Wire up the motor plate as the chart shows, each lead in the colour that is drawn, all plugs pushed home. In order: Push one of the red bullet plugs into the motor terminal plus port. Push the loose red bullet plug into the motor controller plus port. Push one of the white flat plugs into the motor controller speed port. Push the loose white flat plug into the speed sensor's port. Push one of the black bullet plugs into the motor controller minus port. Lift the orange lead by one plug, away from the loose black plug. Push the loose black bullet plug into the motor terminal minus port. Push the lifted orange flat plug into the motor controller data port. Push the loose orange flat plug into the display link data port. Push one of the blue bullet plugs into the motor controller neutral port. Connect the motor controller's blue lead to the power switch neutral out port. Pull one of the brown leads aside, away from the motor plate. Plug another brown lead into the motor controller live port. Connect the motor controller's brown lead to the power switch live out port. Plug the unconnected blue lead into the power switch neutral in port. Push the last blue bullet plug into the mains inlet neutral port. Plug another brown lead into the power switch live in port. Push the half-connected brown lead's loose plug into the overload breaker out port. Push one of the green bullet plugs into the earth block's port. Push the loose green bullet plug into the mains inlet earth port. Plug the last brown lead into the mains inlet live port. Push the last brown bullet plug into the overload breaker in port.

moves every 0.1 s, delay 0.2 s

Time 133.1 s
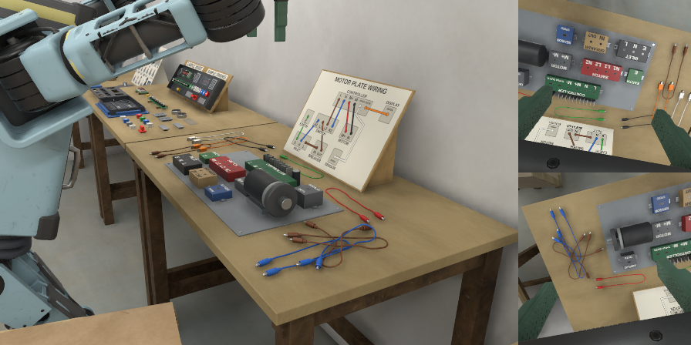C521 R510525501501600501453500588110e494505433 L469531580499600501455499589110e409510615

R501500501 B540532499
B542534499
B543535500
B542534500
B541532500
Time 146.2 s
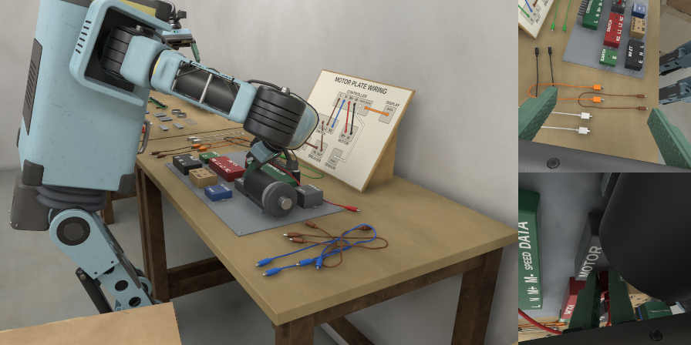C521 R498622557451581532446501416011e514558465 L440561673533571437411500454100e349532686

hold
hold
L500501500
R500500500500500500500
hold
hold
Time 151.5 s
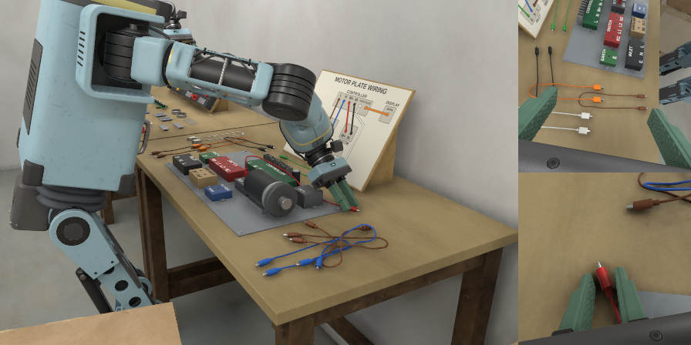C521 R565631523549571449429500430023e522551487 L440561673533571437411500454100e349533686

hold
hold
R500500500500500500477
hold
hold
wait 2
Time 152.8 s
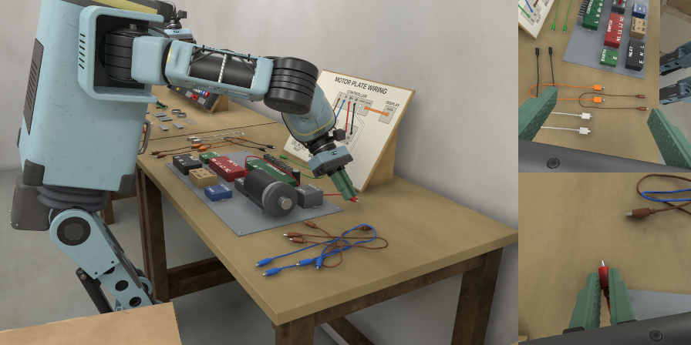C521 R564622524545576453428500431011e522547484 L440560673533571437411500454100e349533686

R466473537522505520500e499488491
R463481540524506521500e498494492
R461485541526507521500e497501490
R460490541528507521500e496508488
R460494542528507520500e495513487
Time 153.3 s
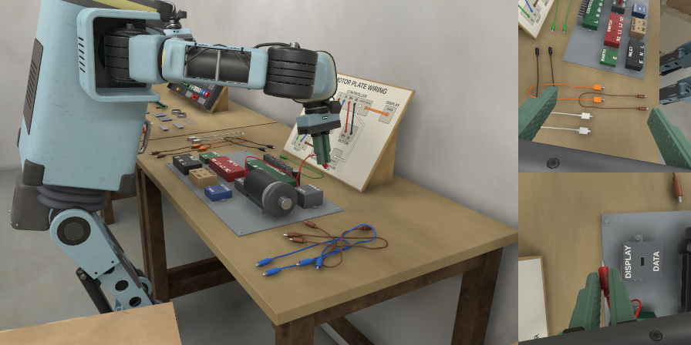C521 R546606542511598486421500438011e521539477 L440560673533571437411500454100e349533686

R460497543528506519500e495516489
R459500543528506519500
R459504543527506517500
R460508542526506515500
R465518537522505512500
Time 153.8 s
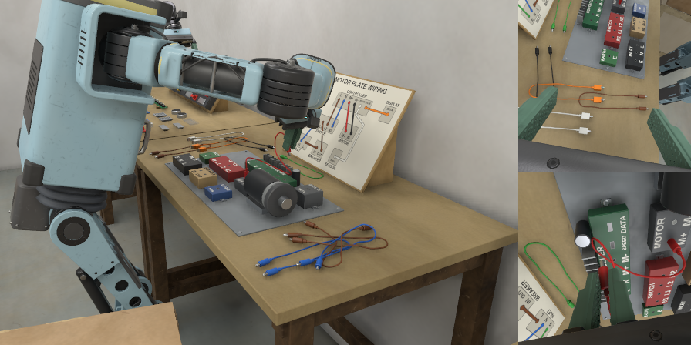C521 R524603565478590537415500448011e519546470 L440561673533571437411500454100e349533686

R473526529516504509500
R484530516509502505500
R495528505504501502500
R499518500
hold
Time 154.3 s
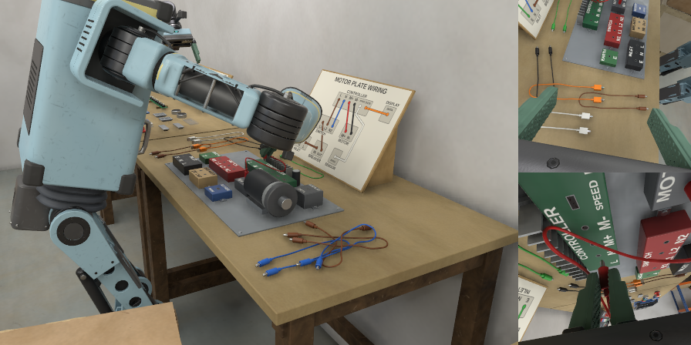C521 R510615580467571562412500453011e515561470 L440561673533571437411500454100e349533686

hold
hold
hold
hold
R503501504
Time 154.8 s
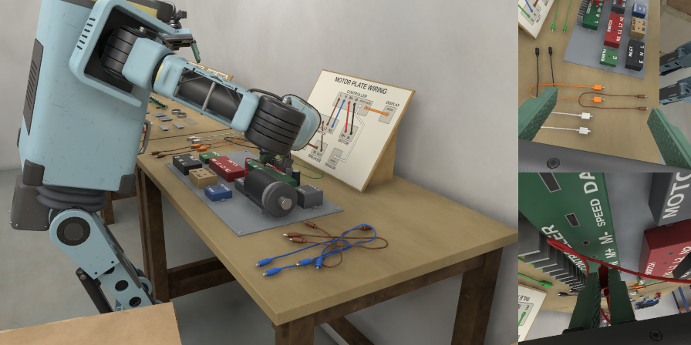C521 R510618580467570563411501454011e514563471 L440561673533571437411500454100e349533686

R506502507
R504503506
R502504502
R500504500
R500503499
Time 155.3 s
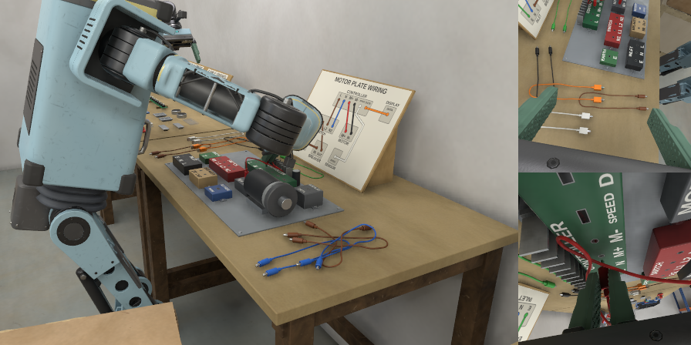C521 R512619582467571563412500453011e514564473 L440561673533571437411500454100e349533686

R500503500
R500503500
R500503500
hold
hold
R500499501499500500500
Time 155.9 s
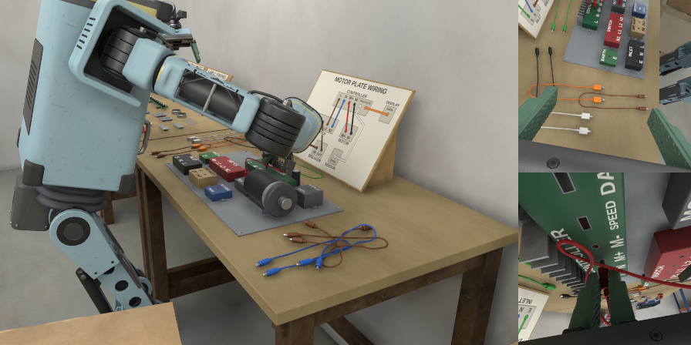C521 R512620581467570563411501453011e514565473 L440561672533571438411500454100e349533686

R500496500
R501496500
R501498498
R500500498
R500501499
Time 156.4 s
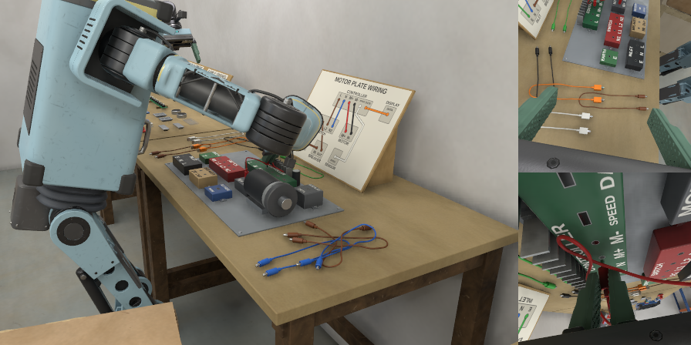C521 R512619581467571563411500453011e514564473 L440561673533571437411500454100e349533686

R500502500
R500503500
R500503500
R500503500
R500502500
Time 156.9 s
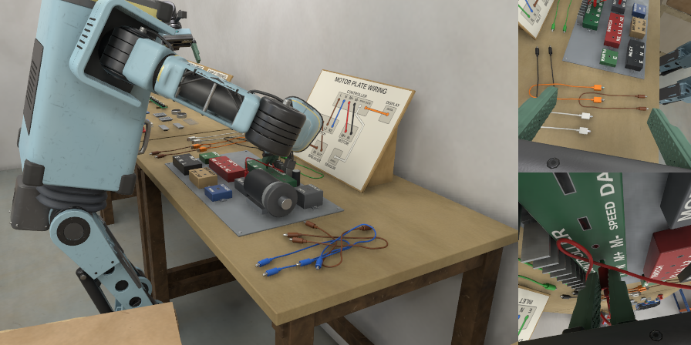C521 R512620581467571563411500453011e514564473 L440561673533571437411500454100e349533686

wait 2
R500503499
R500505499
R500507499
R500509499
R500510499
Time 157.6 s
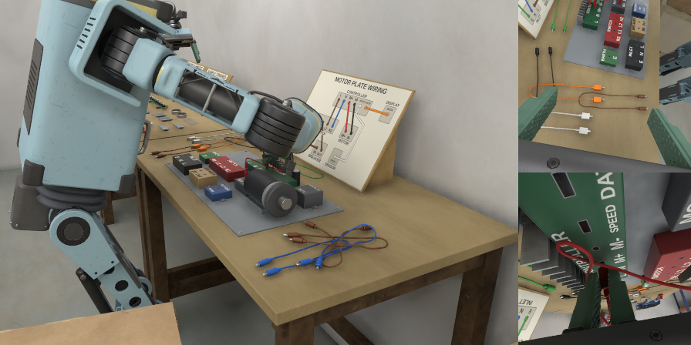C521 R512620581467570563411500453011e514565473 L440561673533571437411500454100e349533686

R500512500
R500513500
R500512499
R500514499
R500515499
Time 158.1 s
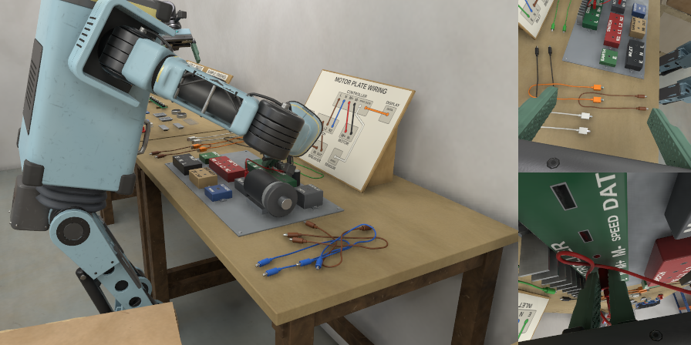C521 R512622581467570564411500453011e514566473 L440561672533571437411500454100e349533686

R501501501499500500500
R501501500
R501501500498500499500
hold
hold
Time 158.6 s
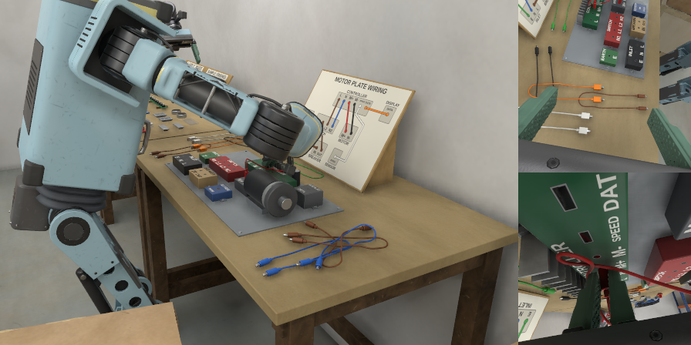C521 R512622581466569564412500453011e513567473 L440561673533571437411500454100e349533686

hold
R501501499499500499511 L506502503500503500460
R501498498 L511504507499507500460
R503483495499500500500 L513511508499510500460
R506466491499500500540 L511517506499513500460
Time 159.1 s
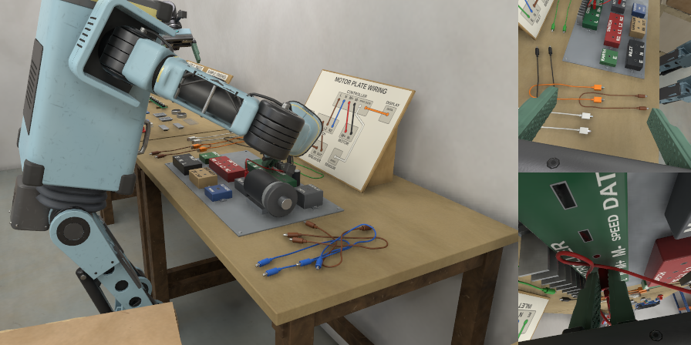C521 R512622581467570563412501453015e514566473 L441561673532571437410501455093e350533686

R507453487499497497540 L508522504498516499474
R506447485500493494540 L505525503498517499500
R506449485500484487540 L504526503498518500500
R505455484500476480536 L503525502498518500500
R504461481502473477500 L502524501498518500500
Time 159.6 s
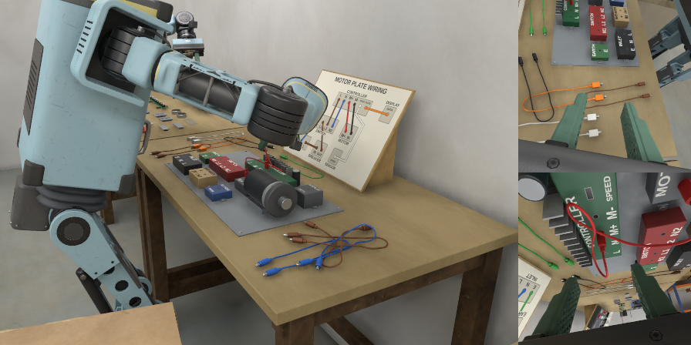C521 R515603575468572561414504449064e515556467 L446570676515568429402501480038e365535691

R503466477505473477500 L501522501498518501500
R503471472507473478500 L501522500498518501500
R504474469509473478500 L501522500499518501500
R504479466511473480500 L501522500499519501500e528506498
R504482463512472482500 L501522500498519501500e530506497
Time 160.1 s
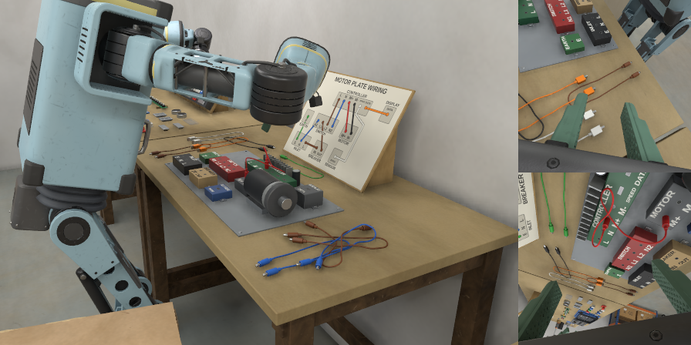C521 R517582564474582552456537419100e514545460 L447583677489565425401500515038e381540693

R504485460513471483500 L500522500498518501500
R504488457513470484500 L500522500498518501500
R504490455511469485500 L500523500498518501500
R505493454509468485500 L500523500499519501500e527508493
R505495454507469484500 L499524500499519501500e527503492
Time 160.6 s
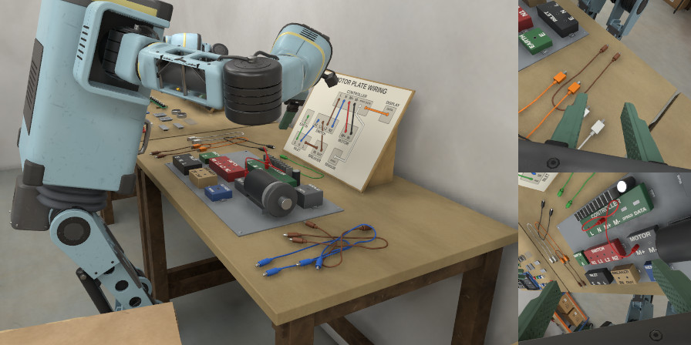C521 R519572542474578556518561423100e502541442 L448595677462562431412500548038e397545691

R504497454506470482500 L500525500499518501500e528503491
R503499455506470481500 L500527499499518502500e528506489
R503500457507471480500 L499529499499518502500e526510489
R504499459509472479500 L498528499499515501500e521509489
R504501460511473479500 L497526499500511501500e517507490
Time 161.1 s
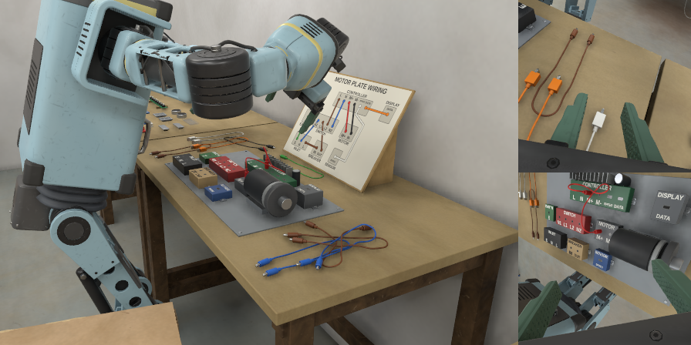C521 R522570517468581550573554459100e490535430 L448609677439559447434500575038e412548686

R503502460514473480500 L497523499e510507493
R503503459515473482500 L496521497500502500500
R504501459516474484500 L496516497
R504501461517476486500e483499493 L497512498
R503502466515480489500 L498507499
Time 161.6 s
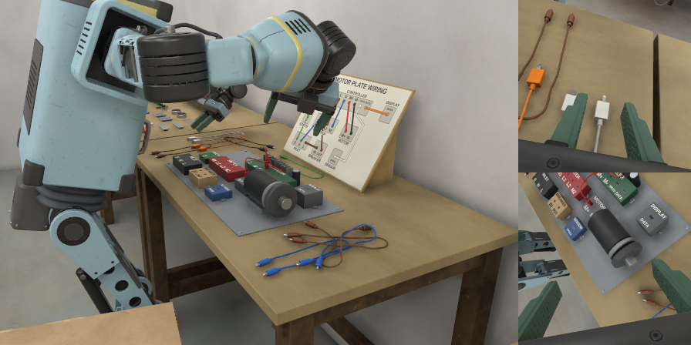C521 R524570495474580554596523513100e474528421 L446622676430557457448500585038e420554681

R502501474511485493500 L499502500
R501500486505492497500
R501501496501497499500
hold
R500500500
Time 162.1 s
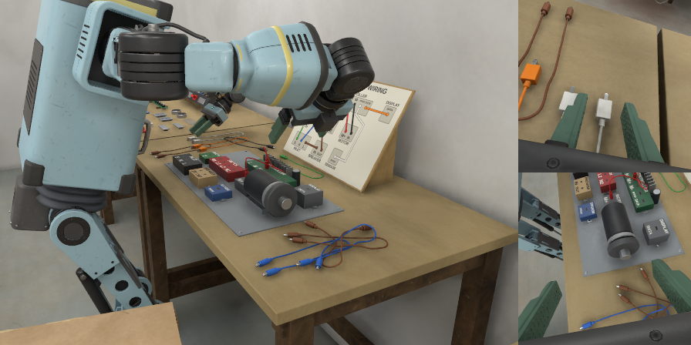C521 R525571478468571562589500545100e470528419 L445626676430557457448500585038e419555681

hold
L499502500
L498504500500499500500
L497505499500499500487
L497505499
L497506499
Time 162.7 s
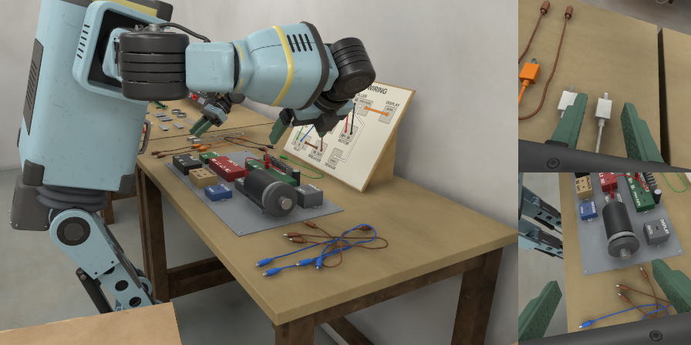C521 R525571478468572562589500546100e470528419 L445626676430557457447500585038e419556681

L498506499
L499505499
L499505500
L499505500
L500506500
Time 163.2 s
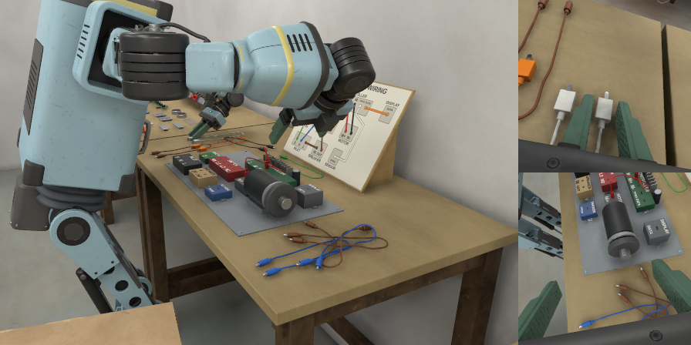C521 R525571478468572562589500546100e470528420 L444629675431557457447500585025e419557681

L500500500
hold
hold
hold
hold
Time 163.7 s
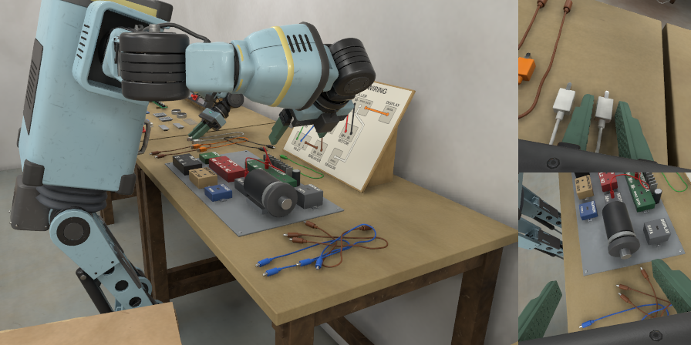C521 R525571478468572562589500546100e470528420 L443630675430557457447500585025e419558681

hold
L500500500500500500475
hold
hold
hold
hold
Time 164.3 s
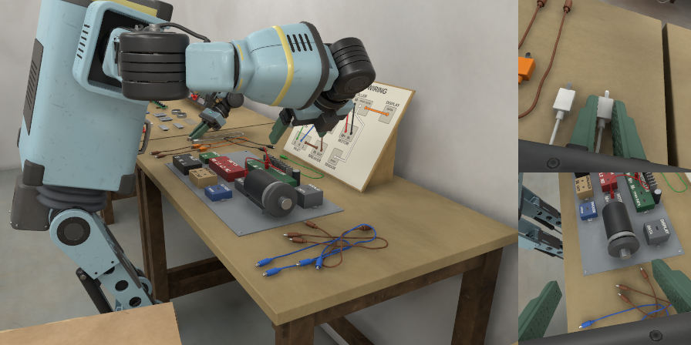C521 R525571478468572562589500546100e470528420 L443630675430557457447500585016e419558681

hold
L500491500501500499500
L501482500501501498500
L501475500502502497500
L501471499503503496500
L502468498504504495500
L502467497504504495500
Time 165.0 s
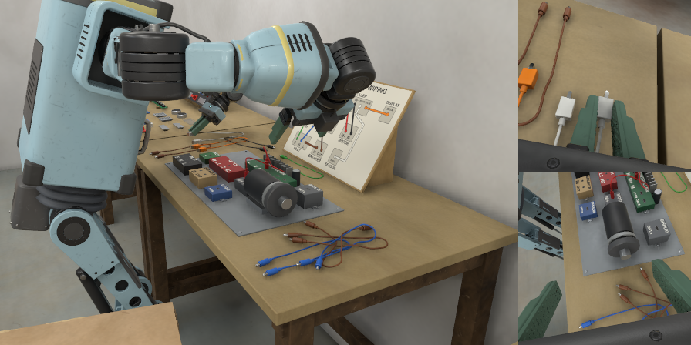C521 R525571478468572562589500546100e470528419 L443623675431560459449500586016e415553684

L500460496505505494500e484468510
L497452495506506492500e481460510
L496445495507507490500e476458508
L496440495507508489500e474459505
L496439495507509489500e476464502
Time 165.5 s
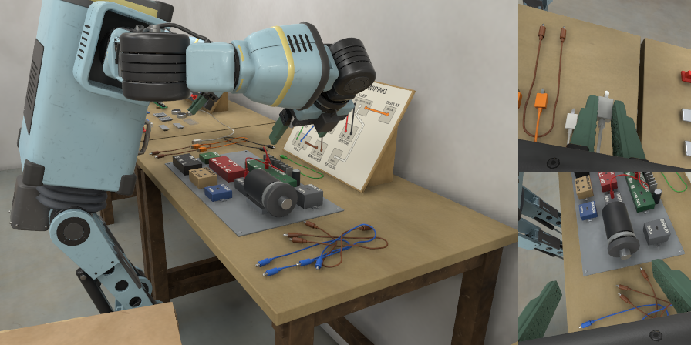C521 R525571479468572562589500546100e470528420 L443602674436572472457497590016e405537690

L497440496508509489500e477470500
L496445496507509489500e481467497
L495451496507508490500e482465495
L496454496506508491500e484474495
L498454496506508491500e485480495
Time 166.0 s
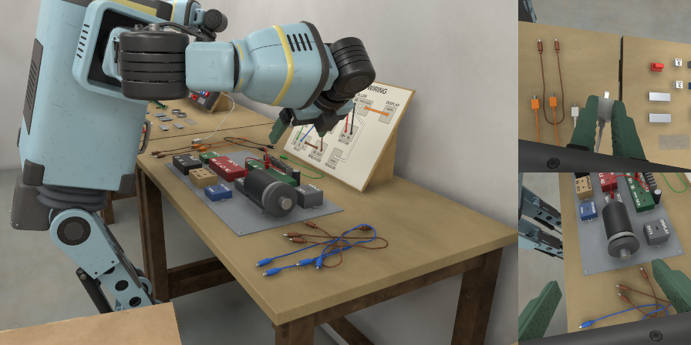C521 R525571478468572562589500546100e470528419 L441570671451587493471491595016e392517691

L499456498506509490500e486482495
L501455500506509490500e488482494
L508453501505510489500e493478492
L515460501504510490500e498478491
L523466501504510490500e505482492
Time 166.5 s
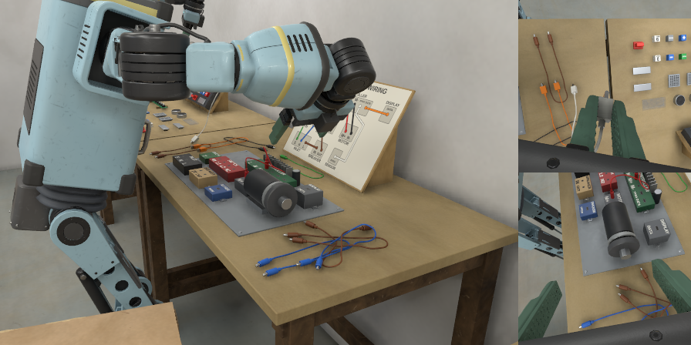C521 R525570479468572562589500546100e470528419 L440545670469595511484483597016e384504688

L528473501503510490500
L532480501503510490500
L534488501503510490500
L534494502502512489500
L535499502502513488500
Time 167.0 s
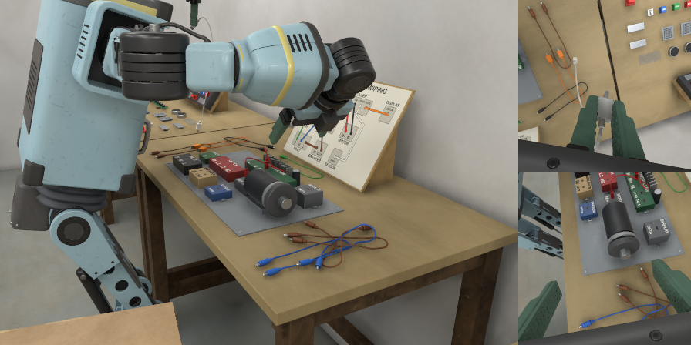C521 R525571478468572562589500546100e470528419 L452528670491597521499479598016e387496684

L535507500502513488500
L536515497501514489500
L538523491500514490500
L539529484499514490500
L535534479498514491500
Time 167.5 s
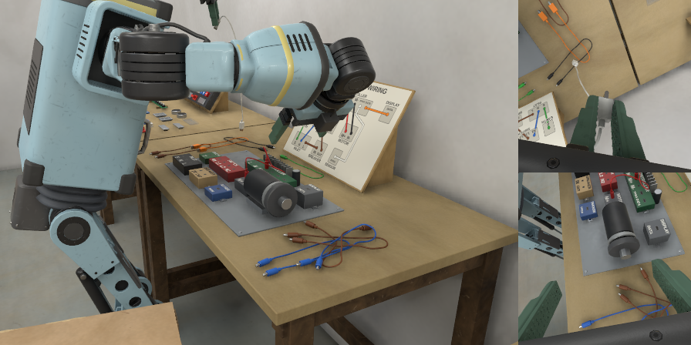C521 R525571478468572562589500546100e470528420 L471529670516596523518474595016e393498684

L530538476497513492500
L525541472497513493500e513515503
L521541469496514494500e511513502
L520538462495514494500
L520534455494513495500
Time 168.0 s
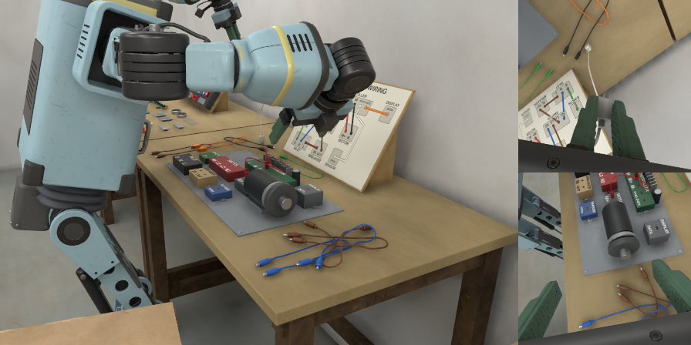C521 R525571479468572562589500546100e470528419 L490548659535593513538473589016e401505686

L519529449494512496500
L519527446494512497500
L518525443493512498500e533509488
L517523443492512498500e534509485
L516521443493512499500
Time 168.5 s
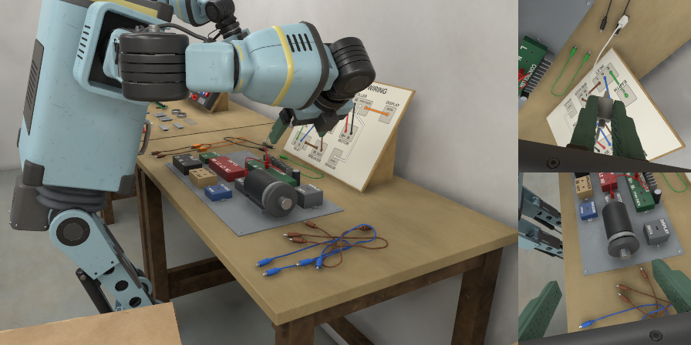C521 R525571478468572562589500546100e470528420 L500566634544590494556477579016e415513684

L516523442493511500500
L516522442493511500500
L515525444493510500500e534518475
L513528447494510500500e532520474
L512531451494510501500e529524474
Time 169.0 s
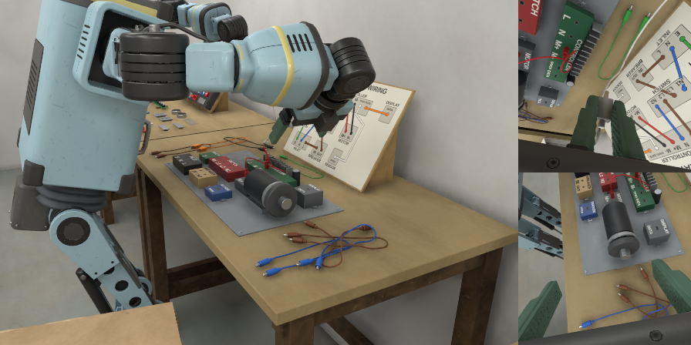C521 R525571478468572562589500546100e470528420 L510578602541587473572487568016e434520673

L510537459494509502500
L509537466495507501500
L507537471496506501500
L506532474497505501500
L506527477498504501500
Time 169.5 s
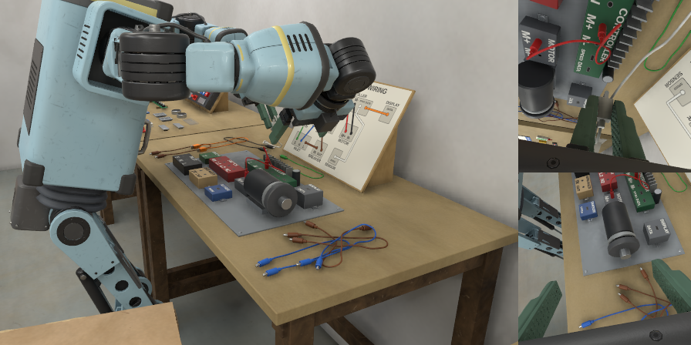C521 R525571478468572562589500546100e470528420 L516596577533584457583495555016e449534660

L505524480498504501500e509517482
L503525488498503501500e505516487
L501527496499503501500
L500523499499502500500
L500517500
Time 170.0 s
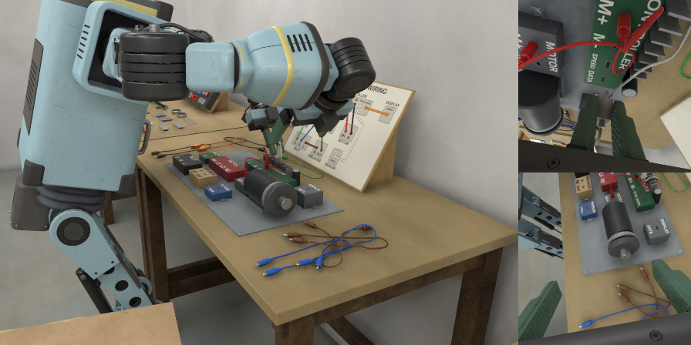C521 R525571478468572562589500546100e470528419 L519611566527583451588500548016e455546650

L500509501
L500503500
hold
hold
hold
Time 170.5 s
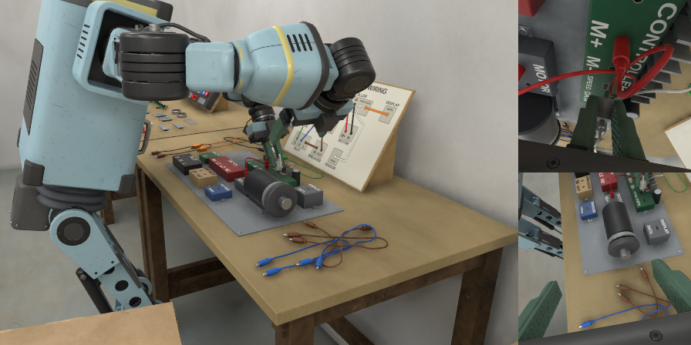C521 R525571478468572562589500546100e470528419 L519618566527582449589500547016e454552648

hold
hold
hold
hold
hold
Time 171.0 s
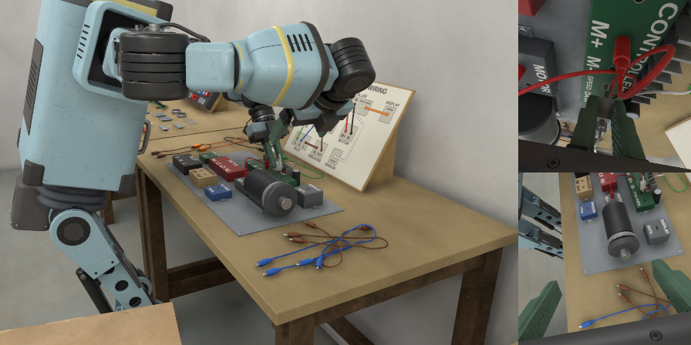C521 R525571478468572562589500546100e470528420 L519619565527582450589500547016e454552648

hold
hold
hold
hold
hold
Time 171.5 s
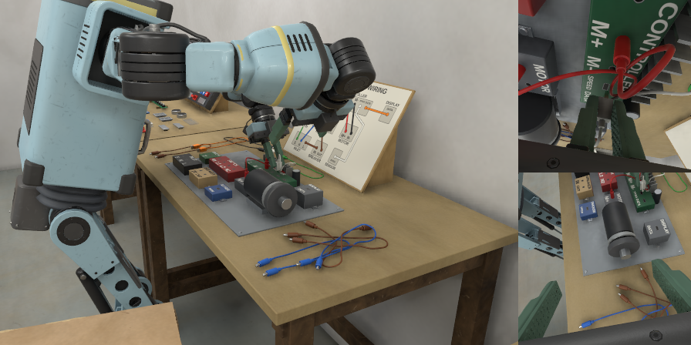C521 R525571478468572562589500546100e470528420 L519618565527582450589500547016e454552648

hold
hold
L500502499
L500503498
L500503498
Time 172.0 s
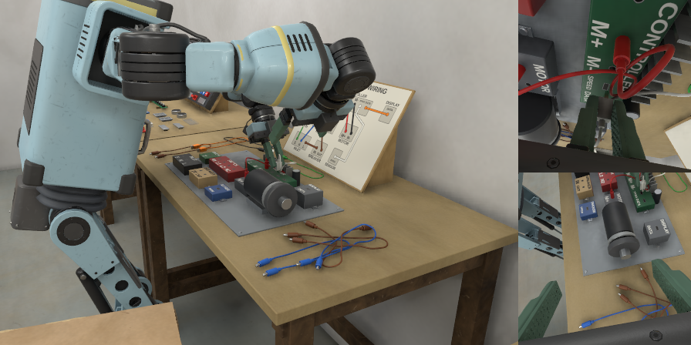C521 R525571478468572562589500546100e470528420 L519619565527582450588500547016e454552648

L500503499
L500504500
L500504500
L500503500
L500503500
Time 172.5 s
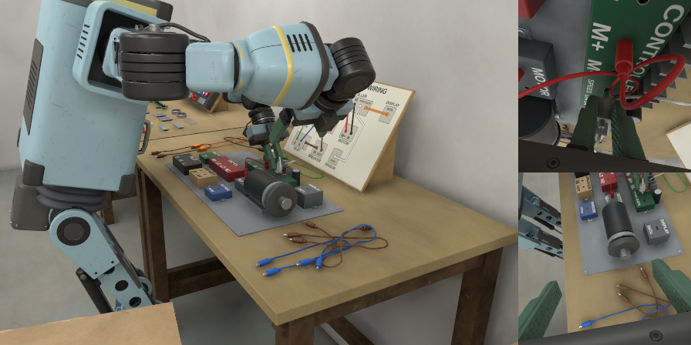C521 R525571478468572562589500546100e470528420 L519620565527582449588500547016e454553647

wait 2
L500504500
L500507500
L500509501
L499512501
L500514500
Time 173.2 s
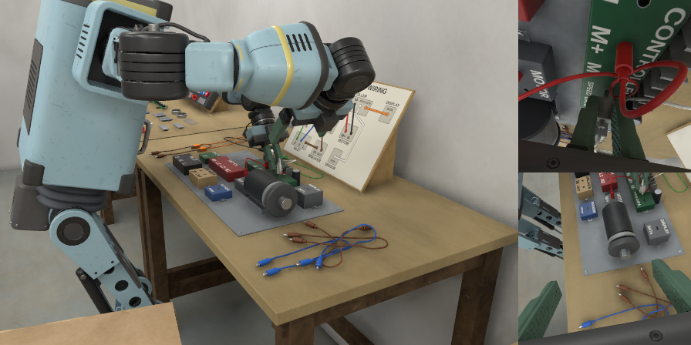C521 R525571479468572562589500546100e470528420 L519621565527582449589500547016e454554647

L500516500
L500518500
L501499499501500501500
hold
hold
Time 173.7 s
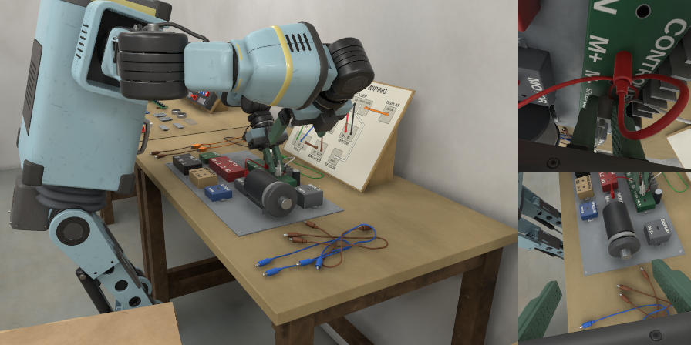C521 R525571479468572562589500546100e470528420 L519623565527581448589500547016e454555647

hold
hold
R500501500
hold
hold
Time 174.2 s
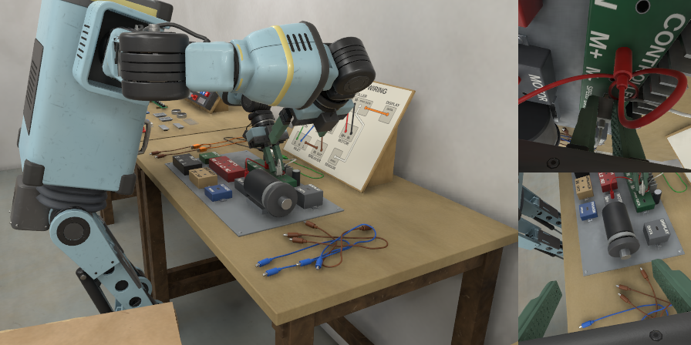C521 R525570479468572562589500546100e470528419 L519622565527582449589500546016e454554647

hold
L499504501501500501500
L499506501
L499507501
hold
hold
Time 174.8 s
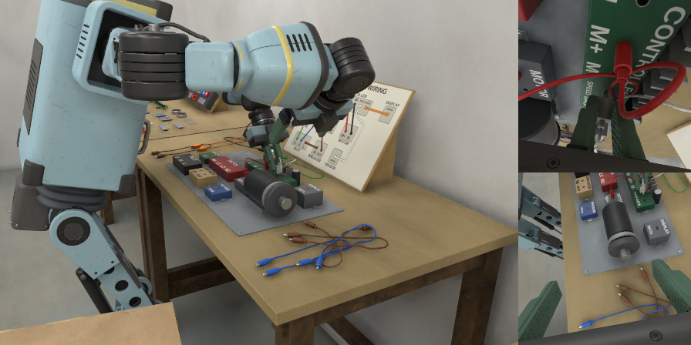C521 R525571479468572562589500546100e470528419 L519621565527581448589500546016e454554648

L498509501
L498510502
hold
hold
L499505501
L499501501
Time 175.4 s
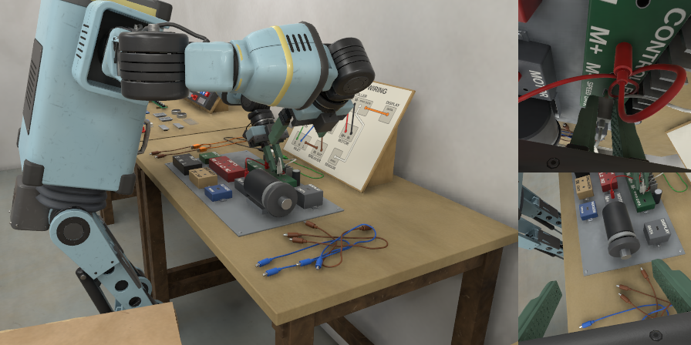C521 R525571478468572562589500546100e470528419 L519621565528580448589499546016e453555648

L499499501503500502500
L499498501
L500498501502500501500
L499498500
L500498500501500501500
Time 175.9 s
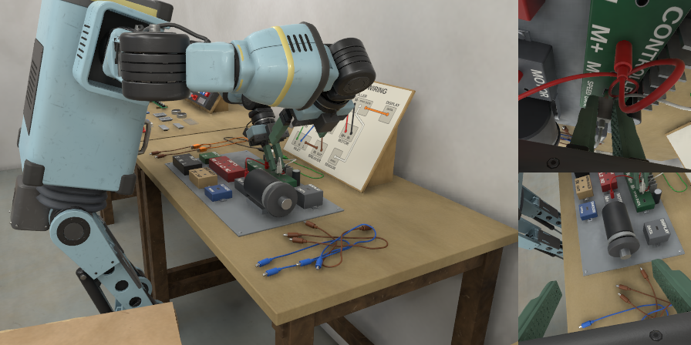C521 R525571479468572562589500546100e470528420 L519620565526583450589500546016e454554647

hold
L500500500
hold
hold
hold
L501503498
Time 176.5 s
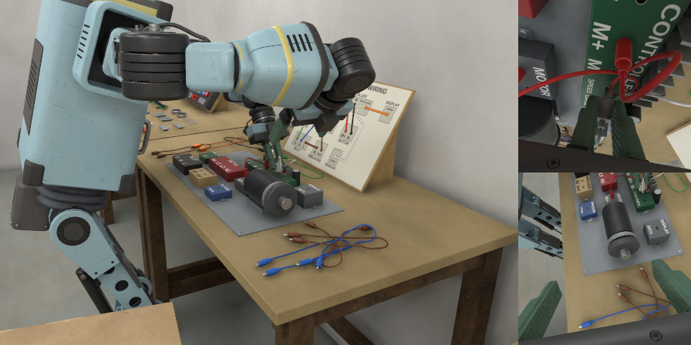C521 R525571479468572562589500546100e470528419 L519620565525584451589500546016e455552647

L502505497
L501505498
L500504499
L499506499
L499507499
L499509500
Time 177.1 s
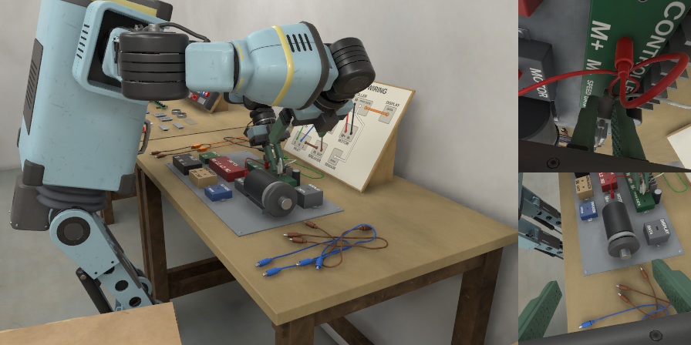C521 R525571479468572562589500546100e470528420 L519621564526583451589500546016e455554646

L499510499
hold
hold
L499502500e502496498
L500495499e503492498
